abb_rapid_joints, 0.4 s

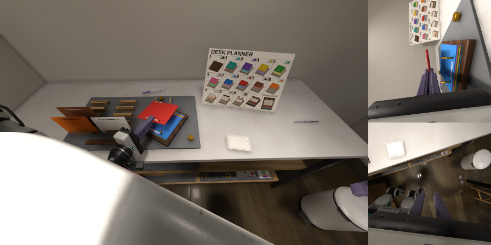R joints 118 74 -104 124 -76 97 -130, 350 -320 1031, 0 0 -100, 0 -100 0, 30. L joints 40 75 -112 131 -67 -81 -138, 406 307 915, 100 1 -9, -9 -13 -99, 2. Torso joints 380. Base. Head 24 52. Camera 139 31 1343, 57 25 -78, 41 -91 0
T_ROB_R: MoveAbsJ [118.5,74.2,-104.1,124.2,-76.3,96.7,-130.2], vmax, fine, tool0;
T_ROB_R: g_MoveTo 30.0;
T_ROB_L: MoveAbsJ [40.1,75.1,-111.6,130.6,-66.7,-80.8,-137.9], vmax, fine, tool0;
T_ROB_L: g_MoveTo 2.4;
Set_torso [380.5];
Set_base [0.0,0.0,0.0];
Set_head [24.1,51.6];

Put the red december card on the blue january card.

T_ROB_L: MoveAbsJ [37.8,74.5,-114.0,126.1,-73.6,-78.1,-140.6], vmax, fine, tool0;
T_ROB_L: g_MoveTo 0.3;
Set_base [0.1,0.0,0.0];
